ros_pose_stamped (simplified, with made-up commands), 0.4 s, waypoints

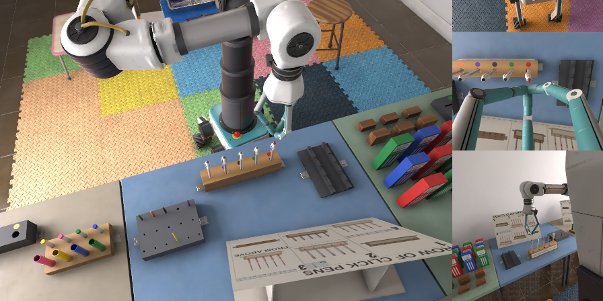R 478 -126 957, 0 0 -100, 62 79 0, 0, tips 0 -5 199, 4 3 200, -5 3 200. Camera 827 -406 1556, -50 20 -84, 43 90 -4
pose: {position: {x: 0.4783, y: -0.1261, z: 0.9574}, orientation: {x: 0.327, y: 0.945, z: 0.001, w: 0.001}}
gripper: {position: 0.0000}
thumb: {thumb_x: 0.0000, thumb_y: -0.0046, thumb_z: 0.1992}
index: {index_x: 0.0045, index_y: 0.0031, index_z: 0.1997}
middle: {middle_x: -0.0045, middle_y: 0.0031, middle_z: 0.2000}

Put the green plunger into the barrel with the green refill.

pose: {position: {x: 0.4765, y: -0.2805, z: 0.9712}, orientation: {x: 0.327, y: 0.945, z: 0.000, w: 0.000}}
gripper: {position: 0.0176}
thumb: {thumb_x: 0.0000, thumb_y: -0.0138, thumb_z: 0.1992}
index: {index_x: 0.0128, index_y: 0.0072, index_z: 0.1993}
middle: {middle_x: -0.0129, middle_y: 0.0081, middle_z: 0.1998}
